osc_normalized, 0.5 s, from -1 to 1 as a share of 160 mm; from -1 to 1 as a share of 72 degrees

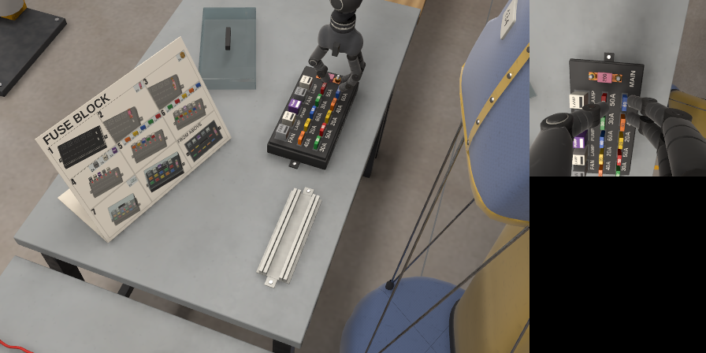R 391 -410 102, 0 0 -100, -97 25 0, 28, tips 0 -26 176, 15 24 178, -15 25 178. Base. Camera 462 737 1251, 6 -58 -81, -99 -10 0

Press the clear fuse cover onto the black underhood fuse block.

[0.640, -0.299, 0.039, 0.000, 0.000, 0.099, 0.58, 0.000, 0.000, 0.000, 0.000, 0.000, 0.000, 0.000, 0.000, 0.000, 0.000, 0.000, 0.000]
